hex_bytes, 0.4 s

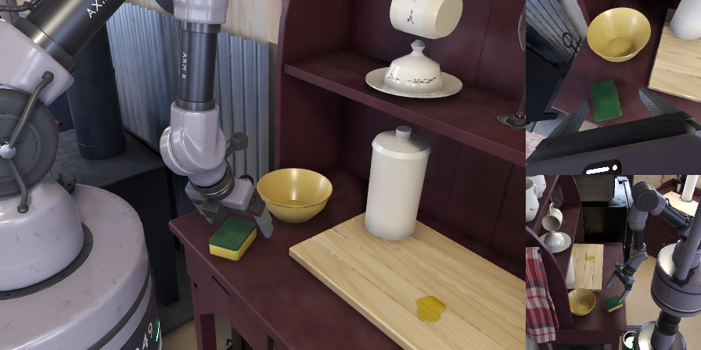R -48 532 757, 21 86 47, 91 0 -41, 110. Camera 605, 0 49 87, 100 0 0

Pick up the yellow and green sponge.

7AE6F49EB8097FE7EE254
